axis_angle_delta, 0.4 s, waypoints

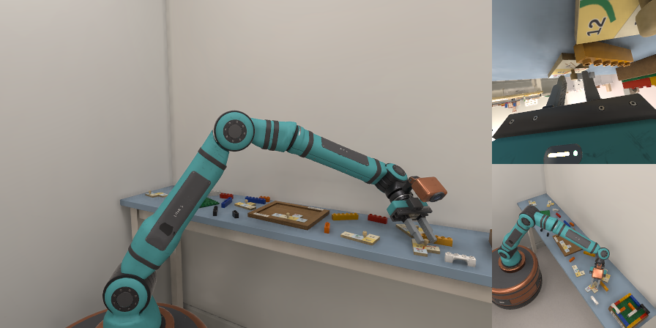R 359 -834 30, -65 -44 -62, 57 -82 0, 30. Camera -596 -708 373, 90 41 -15, 42 -91 0

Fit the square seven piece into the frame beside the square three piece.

position: 0.0 0.0 0.0; rotation: 0.87 -0.49 0.00 0.5; gripper: 0.1
